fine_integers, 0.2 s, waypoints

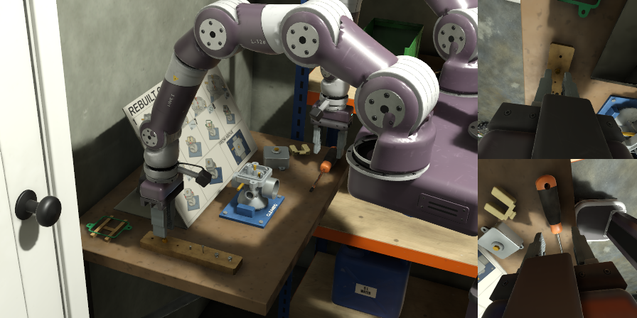R 371 -291 63, -1 1 -100, -99 -15 0, 50. L 506 208 55, 0 0 -100, 16 -99 0, 22. Base. Camera -231 1104 852, 46 -74 -48, -84 -54 3
37112,-29112,6290,-23840,20446,125,4974,50624,20782,5459,-31282,-2578,68,2159,0,0,0

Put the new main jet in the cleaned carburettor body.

37108,-29115,6293,-23841,20448,132,4974,50606,20784,4573,-31285,-2576,70,2160,5,-21,-2
